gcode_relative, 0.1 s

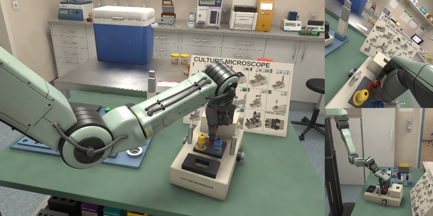R 472 -554 120, 1 -1 -100, 91 -42 1, 15, tips 19 33 149, 22 79 151, 9 54 83, -13 50 75. Camera -233 -367 561, 89 -2 -45, -1 -100 3

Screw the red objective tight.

G91 G1 X0.0 Y0.0 Z0.0 A0.0 B0.0 C0.0 S8.0
M100 (thumb) -5.2 3.0 -0.5
M100 (index) 4.7 -3.1 -0.5
